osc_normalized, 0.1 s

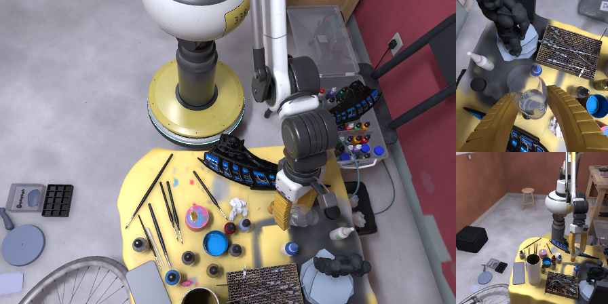R 581 -443 856, 29 -21 -93, -35 -93 10, 44. Camera 487 -683 1572, -14 37 -92, 83 55 9

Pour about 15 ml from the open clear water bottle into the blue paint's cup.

[-0.086, -0.067, 0.013, 0.012, 0.096, 0.038, 0.31]
